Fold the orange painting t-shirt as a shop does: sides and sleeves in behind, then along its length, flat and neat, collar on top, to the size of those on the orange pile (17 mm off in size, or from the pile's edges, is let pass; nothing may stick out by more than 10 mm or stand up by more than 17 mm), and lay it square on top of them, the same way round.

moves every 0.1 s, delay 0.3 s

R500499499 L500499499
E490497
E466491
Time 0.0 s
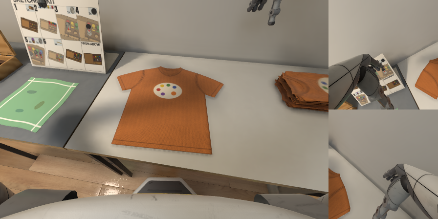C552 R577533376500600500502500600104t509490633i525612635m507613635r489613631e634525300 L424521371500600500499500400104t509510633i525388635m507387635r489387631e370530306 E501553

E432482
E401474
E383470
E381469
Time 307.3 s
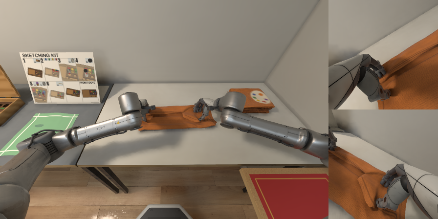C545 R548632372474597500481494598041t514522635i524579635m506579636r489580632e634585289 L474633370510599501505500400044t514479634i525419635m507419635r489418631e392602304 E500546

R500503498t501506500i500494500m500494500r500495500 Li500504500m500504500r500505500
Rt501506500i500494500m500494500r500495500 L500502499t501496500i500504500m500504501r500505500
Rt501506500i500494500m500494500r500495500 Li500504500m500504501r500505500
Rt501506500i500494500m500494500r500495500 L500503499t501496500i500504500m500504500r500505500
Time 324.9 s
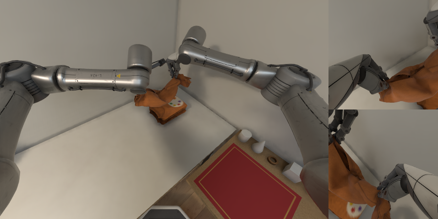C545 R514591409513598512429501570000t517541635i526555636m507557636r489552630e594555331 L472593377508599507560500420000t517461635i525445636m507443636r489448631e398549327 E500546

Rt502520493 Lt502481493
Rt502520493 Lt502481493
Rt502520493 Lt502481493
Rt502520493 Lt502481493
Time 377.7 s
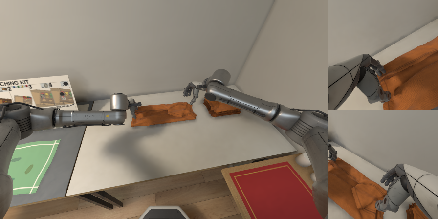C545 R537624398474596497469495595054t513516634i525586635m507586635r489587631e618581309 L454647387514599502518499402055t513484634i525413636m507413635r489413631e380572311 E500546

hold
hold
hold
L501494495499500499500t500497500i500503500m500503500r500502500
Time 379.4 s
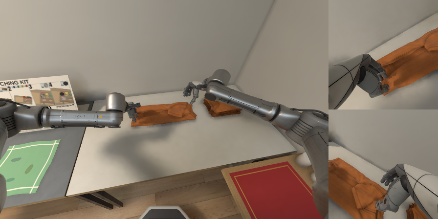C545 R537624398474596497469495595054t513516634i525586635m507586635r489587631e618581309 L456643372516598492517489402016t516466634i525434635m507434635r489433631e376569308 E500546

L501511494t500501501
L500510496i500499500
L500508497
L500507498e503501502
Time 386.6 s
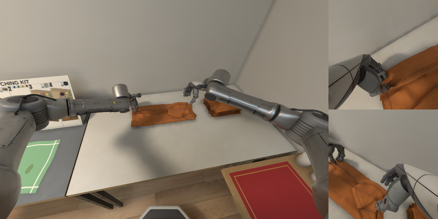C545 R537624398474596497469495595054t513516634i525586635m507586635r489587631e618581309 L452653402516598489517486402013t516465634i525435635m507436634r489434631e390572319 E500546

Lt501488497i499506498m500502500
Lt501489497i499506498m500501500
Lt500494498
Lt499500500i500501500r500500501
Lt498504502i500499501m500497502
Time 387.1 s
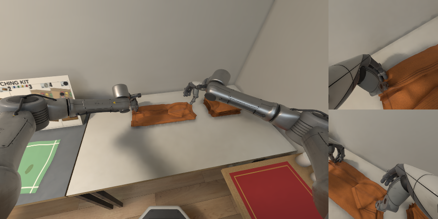C545 R537624398474596497469495595054t513516634i525586635m507586635r489587631e618581309 L452653401516598489517486402000t518455631i524440634m506439633r489440630e390572318 E500546

Rt501504500i500498500m500498500r500497500 L500502497t498506502i500498501r500500501
R500500497t501508500i500494500m500494500r500494500 L500500497i500498501
R500500494501500500500t502510500i500491500m500491500r500491500 L499496498t499504501r500500501
R500500490502500500500t501505500m500490500r500495500 L499488497m500498502
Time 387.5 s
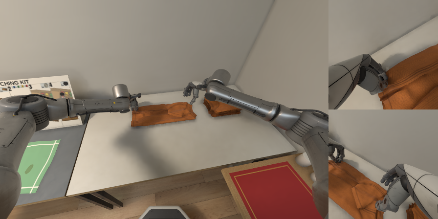C545 R537624398474596497469495595053t513516634i525585635m507586635r489586631e618581309 L452653401516598489517486402001t518456632i524440634m506439633r489441630e390572318 E500546

R500501486502500501500t501504500i500495500m500495500r500495500 L498481495500500501500t499502501i500499501
R500502481503500501500t500499500i499500500m500501500r500495500 L496476491500498502500t499505501i501496501m500497501r500493500
R500503478504500501500t500505499i499497500m500500499 L494474487500496504500
R500503483t500502500i500498500m500498500r500498500 L494480488500496505500r500494500
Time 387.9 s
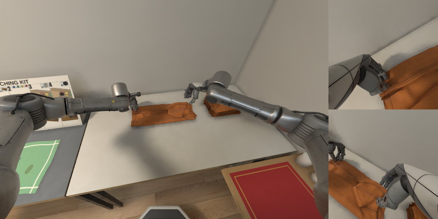C545 R537624394473596499469493595035t514525634i525576635m507575635r489578632e621583306 L451649400516598488517486403007t517460633i524438635m506437635r489441631e388569317 E500546

R500501492501500500500t500503499m500499500 Li500499500
Rt500508498i500496499m500498500
Rt500500501i500499500m500499500
Rt500502500i500498500
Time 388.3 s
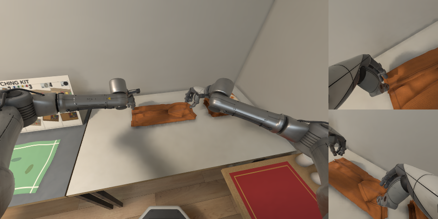C545 R537625388473596503469488594031t515528634i525574635m507575635r489574631e624586301 L449641396511599489523487403014t516465634i525435636m506434636r489434631e385565317 E500546

Rt499496501i500502501 L500498498500499500500
hold
hold
R500499498 L498498497500499501500t500501500i500499500m500499500r500499500
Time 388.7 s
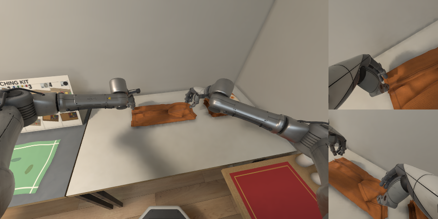C545 R537626388473596503469488594027t515530634i525572635m507574635r489574631e624586301 L449642396511599489523486404014t516465634i525435636m506434636r489434631e385565317 E500546

R500500495501500500500 L497496493t499504500i500495500m500495500r500495500
R500500491 L494494488500497503500t499508500i500492500m500492500r500492500
R499500488502500501500 L492492483500496504500
R500502484503500501500 L489490479500495506500
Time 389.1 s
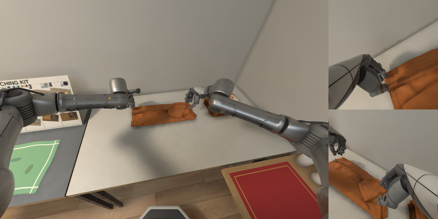C545 R537626387473596503469488594030t515528634i525574636m507574635r489574631e624586301 L449641395511599489524487404015t516465634i525434636m506434636r489433631e385565317 E500546

R500503481503500500500 L487490476500493507500t500501500
R500504479503501501500 L488490476500492508500
R500504478504501501500 L489492478500492509500
R500504478504500501500 L490494480500492509500e502494503
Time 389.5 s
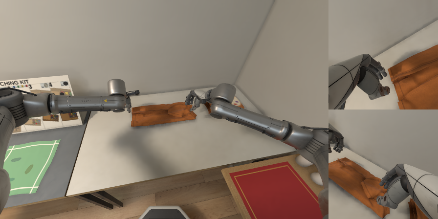C545 R537627381472596507470484594030t515528634i525574636m507574635r489574631e626590296 L444637387503599490533490406030t515472634i525426636m506426636r489426631e381562314 E500546

R500503479503500501500 L491495483500492509500
R499503479503500501500 L493497486499492508500
R499504478504500501500 L495499488499492508500
R500504479503500501500 L496501490500492509500
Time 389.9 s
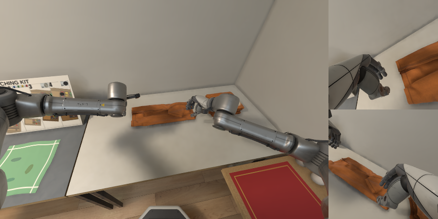C545 R537628372471595513471479593030t515528634i525574636m507574635r489574631e629595288 L439634379492599491546496411030t515472634i525426636m506426636r489426631e380560314 E500546

R500503480503500500500 L498502492500493508500
R500503483503500500500 L499502496500494507500
R499503487502500501500 L500503498500495506500
R499501491 L500502499500496504500
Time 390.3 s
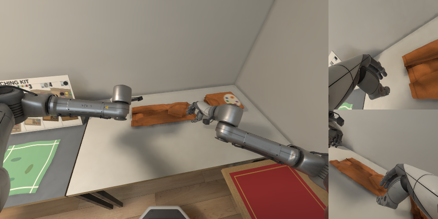C545 R537630364470594518471473592030t515528634i525574636m507574635r489574631e631601279 L436634374482598490556502417030t515472634i525426636m506426636r489426631e383561317 E500546

R500500494501500500500 L500501499
hold
hold
hold
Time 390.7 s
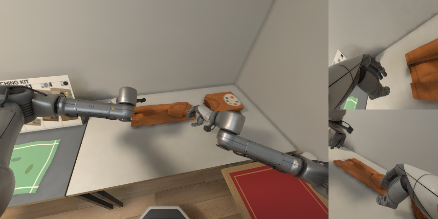C545 R537631360469593520472471591030t515528634i525574636m507574635r489574631e631603275 L436636374477597488560505420030t515472634i525426636m506426636r489426631e387563319 E500546

hold
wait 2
R500494499e500492503 L500494499e503494502
R499487499e500484503 L500486499e503486502
R500482499e499481502 L500481499e503482501
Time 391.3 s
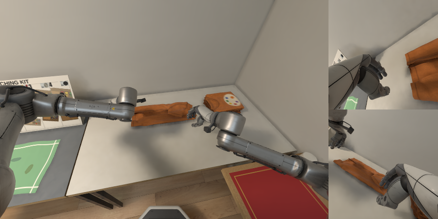C545 R537631360469593520472471591030t515528634i525574636m507574635r489574631e631603275 L436636374477597488560505420030t515472634i525426636m506426636r489426631e387563319 E500546

R500483498e499483501 L500483498e502485501
R500489499e499489501 L500489498e502491501
L499496499
hold
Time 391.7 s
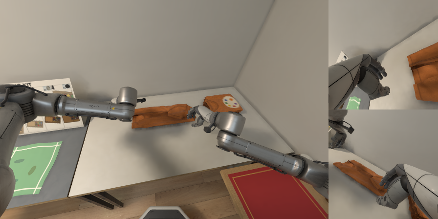C545 R537631360470593520471471591030t515528634i525574636m507574635r489574631e632603275 L436636374477597489560505420030t515472634i525426636m506426636r489426631e387563319 E500546

hold
hold
hold
R499498498 L500499499
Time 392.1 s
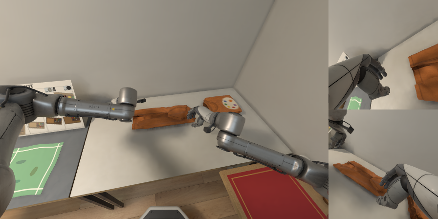C545 R537631360469593520471471591030t515528634i525574636m507574635r489574631e631603275 L436636374477597488560505420030t515472634i525426636m506426636r489426631e387563319 E500546

R497499498 B501500498
R495499498500499500500 B502500496
R494499498 B503499495
R493499498500499500500 B503499493
R491500497500498500500 B504499491
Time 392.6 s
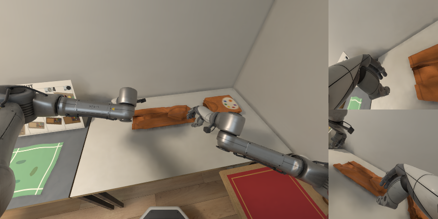C545 R536631360470593520471471591030t515528634i525574636m507574635r489574631e631603276 L436636374477597489560505420030t515472634i525426636m506426636r489426631e387563319 E500546

R489499496500497500500 B505499490
R487499496500497500500 B506499488
R485499495500497500500 B507499486
R483499495500497500500 B508499485
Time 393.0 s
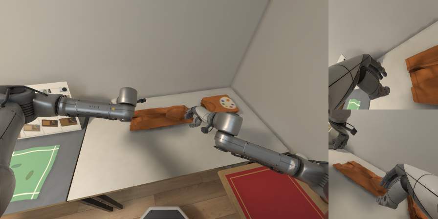C545 R533631359469593520470471591030t515528634i525574636m507574635r489574631e630604277 L436636374477597488560505420030t515472634i525426636m506426636r489426631e387563319 E500546

R483499494500497500500 B508499484
R482499493500497500500 B508498482
R480499492500496500500 B509498481
R479499492500496500500 B510498480
